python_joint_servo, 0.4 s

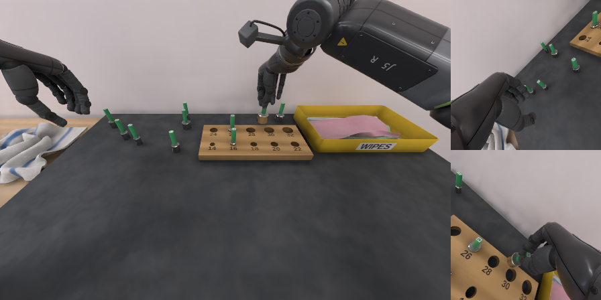R joints 130 28 -83 79 -103 82 -136, 684 -109 110, 3 -1 -100, 99 14 2, 1, tips 15 39 124, 21 51 125, 3 59 126, -13 49 122, -28 51 109. L joints 139 64 -78 102 93 -91 28, 543 310 152, 0 0 -100, -98 20 0, 31, tips 15 -24 124, 21 -70 125, 4 -70 126, -13 -70 122, -28 -73 109. Torso joints 73. Base. Head 0 22. Camera 274 1 305, 73 0 -68, 0 -100 0
right.servo_j([2.277, 0.488, -1.441, 1.381, -1.803, 1.425, -2.381])
right.gripper.move(0.001)
right.move_thumb(0.015, 0.039, 0.124)
right.move_index(0.021, 0.051, 0.125)
right.move_middle(0.003, 0.059, 0.126)
right.move_ring(-0.013, 0.049, 0.122)
right.move_little(-0.028, 0.051, 0.109)
left.servo_j([2.428, 1.121, -1.360, 1.772, 1.617, -1.586, 0.490])
left.gripper.move(0.031)
left.move_thumb(0.015, -0.024, 0.124)
left.move_index(0.021, -0.070, 0.125)
left.move_middle(0.004, -0.070, 0.126)
left.move_ring(-0.013, -0.070, 0.122)
left.move_little(-0.028, -0.073, 0.109)
torso.move(0.073)
base.move(0.000, 0.000, 0.000)
head.move(0.001, 0.380)

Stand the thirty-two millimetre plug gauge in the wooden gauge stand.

right.servo_j([2.271, 0.660, -1.418, 1.507, -1.781, 1.429, -2.437])
right.gripper.move(0.000)
right.move_thumb(0.013, 0.049, 0.120)
right.move_index(0.021, 0.048, 0.124)
right.move_middle(0.004, 0.050, 0.122)
left.move_index(0.021, -0.069, 0.125)
left.move_ring(-0.013, -0.071, 0.122)
head.move(0.000, 0.382)
